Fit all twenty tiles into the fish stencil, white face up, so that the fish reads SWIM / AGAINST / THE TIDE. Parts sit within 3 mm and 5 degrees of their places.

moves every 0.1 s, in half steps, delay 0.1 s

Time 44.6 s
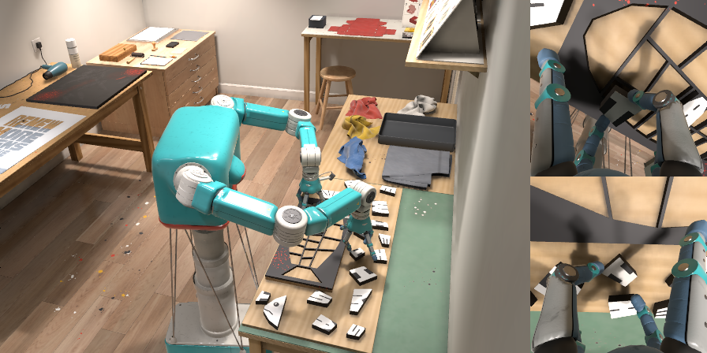C533 R568787588500600500589500546052t500467624i593500612m500532623r407500612e508734547 L531789647500600500590500456036t500524623i587500616m500475623r412500615e523737718

hold
hold
R500508504 L498500502498500502500
R502518506 L498506502
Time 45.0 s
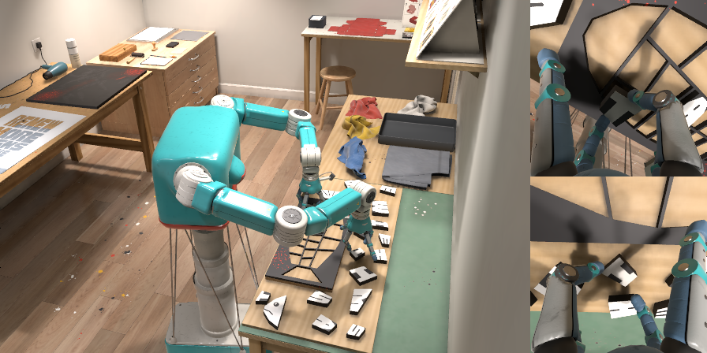C533 R568788588500600500589500546052t500467624i593500612m500532623r407500612e508734547 L531789647500600500590500455036t500524623i587500616m500475623r412500615e523736718

R502522504 L498510502
R500520502 L498510500498500500500
R498516500 L498510500
R498514500500502498500t500505500m500496500 L498510500
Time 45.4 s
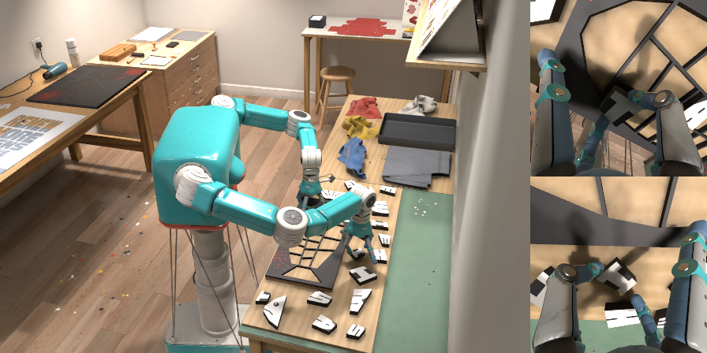C533 R568793589500600500589500546052t500467624i593500612m500532623r407500612e508736549 L530791647499600499589500455036t500524623i587500616m500475623r412500615e523738719

R498512500t500506500m500495500 L498508500
R498508500500500500500t500506500m500495500 L498506500
Rt500505500m500495500 L498506500
Rt500503499m500497499
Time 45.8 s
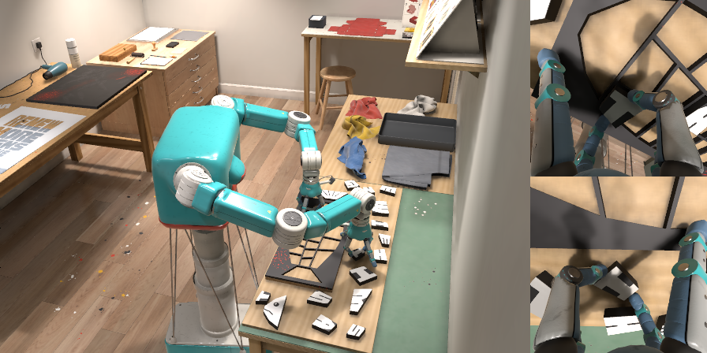C533 R568795589500600500589500546042t500473624i593500612m500528623r407500612e508738549 L531794647499600499590500456036t500524623i587500616m500475623r412500615e523739719

Rt500504498i502500499m500495498r498500499 L496502498
Rt500506498i500500499m500493498r499500500
Ri499500501r501500501
Rt500505499i497500502 L498498498
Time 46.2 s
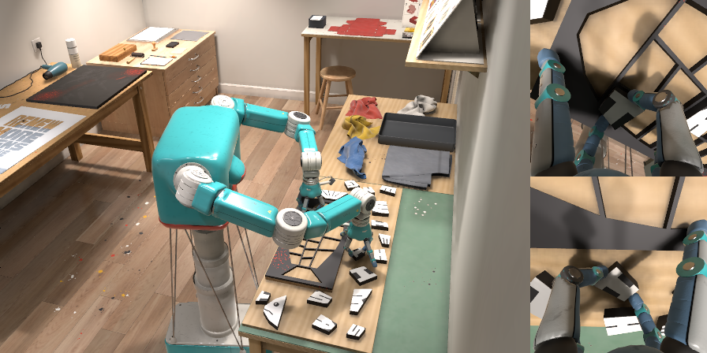C533 R568795589500600500589500546040t500474623i592500612m500528623r407500611e508738549 L531794647499600499590500456036t500524623i587500616m500475623r412500615e522740719

Ri495500504
Ri497500502r501500501
R498494500i496500502 Lt500497499i503500498m500505498
R500476500 Lt500499500i501500499m500502500r499500500
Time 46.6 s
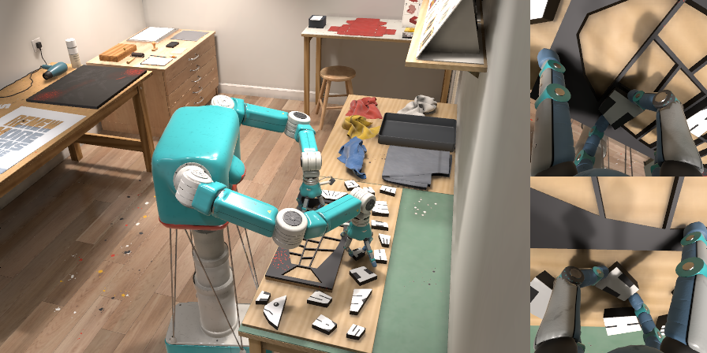C533 R568795589500600500589500546040t500474624i590500614m500528623r408500613e508738549 L531794647499600499590500455037t500524623i587500616m500475623r412500615e522740719

R498456500500498500500 Lt500501500i501500500m500499500
R492446503500486500500e503468488 Lt500502500m500498500
R483448507500472500500 L498496500t500503500i499500501m500497500
R471464516500448500500 L498482500t500503500i499500501m500497500r501500501
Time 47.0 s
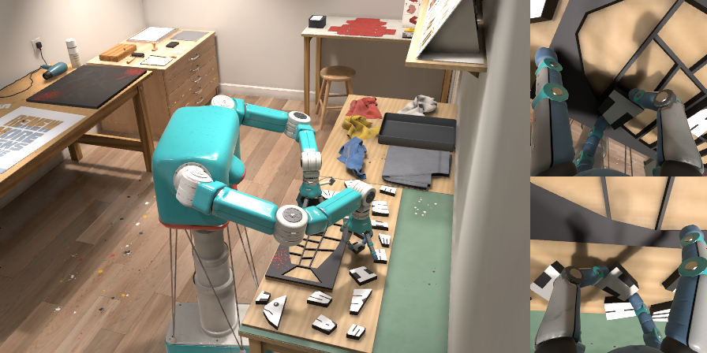C533 R567786590500600500584500555040t500474624i587500615m500528623r409500613e508732547 L530794647499600499589500455041t500527623i587500616m500472623r411500615e522740719

R462482523500430500500 L498468502t500499500i509500492m500501500r492500494
R458494525500422500500 L502464506t500494498i508500493m500507498r495500495
R458496523500420500500 L507468512t500496500i509500493m500504500r494500495
R458496525500418502500 L515480519t500497499i505500495m500504499
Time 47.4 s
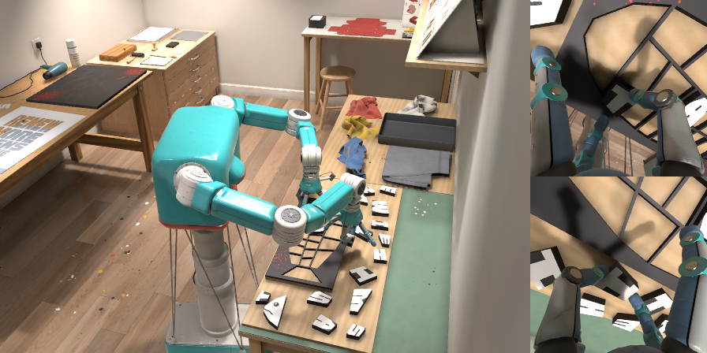C533 R558784595501600500542500591040t500474624i587500615m500528623r409500613e507732543 L531788648499600499590500456035t500524622i591500613m500476623r408500612e523736720

R456496525500420502500 L522492526502498500500t500498500i503500498m500504499r499500499
R456498525502420500500 L529498534t500501500i503500497m500501500r498500498
R458498525502420500500 L533498540500498500500t500501501r498500498
R458496525500420502500 L537496541500498498500i503500497
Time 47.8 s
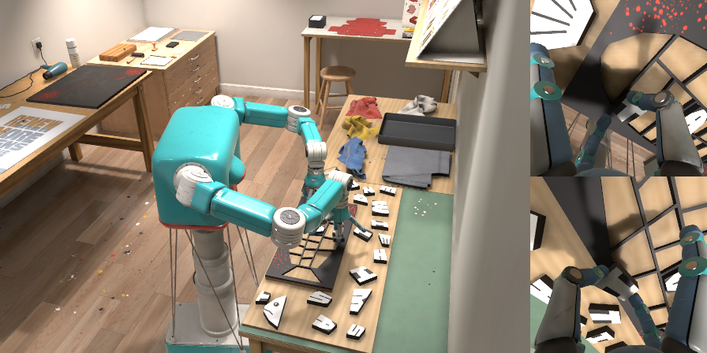C533 R549784600500600500483500598040t500474624i587500615m500528623r409500613e506732542 L537787655499600499590501457033t500524623i594500610m500477623r405500610e523735726

R456496525500420502500e500490496 L537496543500496498500
R456496525500420500500 L535498543
R458496525500420500500 L533498542502498500500
R458502525502420500500 L531502536502498500500
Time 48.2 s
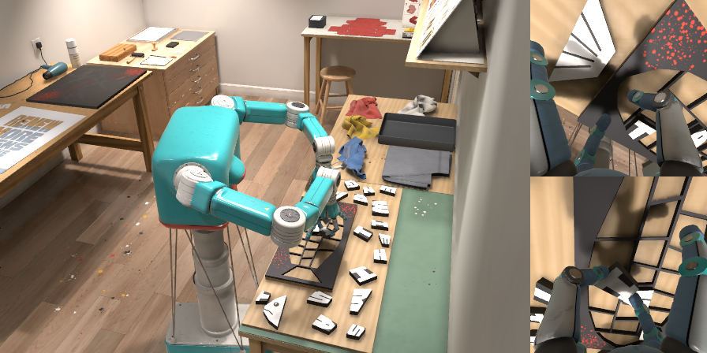C533 R540784606500600500430500571040t500474624i587500615m500528623r409500613e507730542 L546787664500600500591500458034t500524623i596500608m500477623r404500608e522734732

R460506523502424500500 L524508528
R467510517500440500500 L515514519
R479510512500464500500 L509514511
R490506507500484500500 L504508506
